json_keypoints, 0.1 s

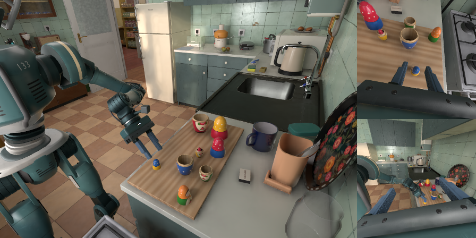R 328 -82 383, 18 98 -7, 95 -16 26, 110. L 463 206 80, 68 -5 -73, -7 -100 1, 44. Camera 821 -163 514, -47 71 -52, 85 53 -4
{"right": {"points": [306.3, -199.6, 391.1, 266.0, -71.6, 366.0, 389.9, -92.1, 399.4]}, "left": {"points": [380.8, 212.3, 167.7, 460.5, 174.6, 80.3, 464.7, 238.3, 79.9]}}

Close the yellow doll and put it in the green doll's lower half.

{"right": {"points": [306.4, -199.5, 391.0, 266.2, -71.5, 365.9, 390.1, -92.0, 399.4]}, "left": {"points": [377.3, 207.7, 163.2, 457.6, 170.5, 76.1, 461.8, 234.1, 76.1]}}
